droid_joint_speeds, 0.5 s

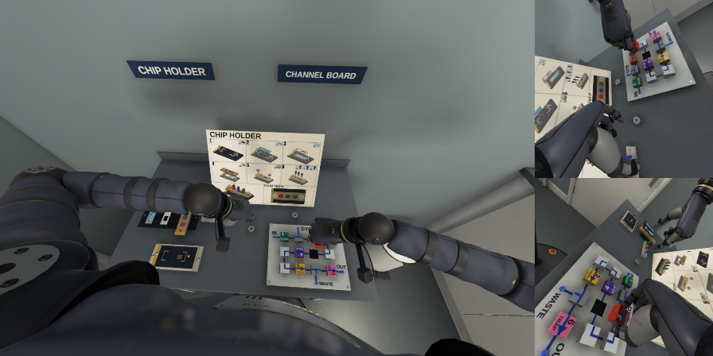R joints 44 55 -84 125 53 -49 -21, 335 -117 78, 14 -12 -98, 1 99 -12, 14, tips 15 26 124, 15 65 125, 7 45 62, -10 42 56, -22 42 51. L joints 52 58 -87 139 38 -71 28, 320 158 131, -5 29 -96, -57 78 27, 47, tips 15 -4 124, 15 -89 125, 6 -44 74, -10 -41 66, -22 -39 60. Torso joints 846. Base. Head 12 54. Camera 121 15 698, 57 12 -81, 21 -98 0

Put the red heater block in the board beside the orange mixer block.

[-0.05, -0.07, -0.12, -0.10, 0.03, 0.05, -0.28, 1.00, 0.000, 0.000, 0.000, 0.000, 0.000, 0.000, 0.000, 0.000, 0.000, 0.000, 0.000, 0.000, 0.000, 0.000, 0.000, 0.00, 0.00, 0.00, 0.00, 0.00, 0.00, 0.00, 0.51, 0.000, 0.000, 0.000, 0.000, 0.000, 0.000, 0.000, 0.000, 0.000, 0.000, 0.000, 0.000, 0.000, 0.000, 0.000, 0.000, 0.000, 0.000, 0.000, 0.00, 0.00]
